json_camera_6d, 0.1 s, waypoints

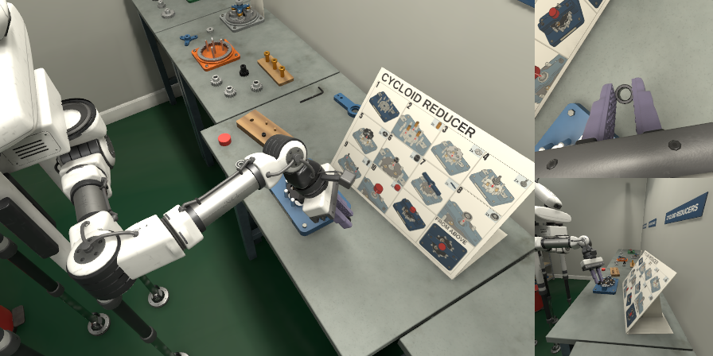R 169 86 838, 61 59 53, -21 77 -60, 18. Base. Camera 846, -9 -63 -77
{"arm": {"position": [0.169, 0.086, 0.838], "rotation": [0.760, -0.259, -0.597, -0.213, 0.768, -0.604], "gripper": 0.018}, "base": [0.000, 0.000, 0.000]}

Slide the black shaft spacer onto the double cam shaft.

{"arm": {"position": [0.108, -0.006, 0.927], "rotation": [0.778, -0.331, -0.534, -0.093, 0.780, -0.619], "gripper": 0.010}, "base": [0.000, 0.000, 0.000]}
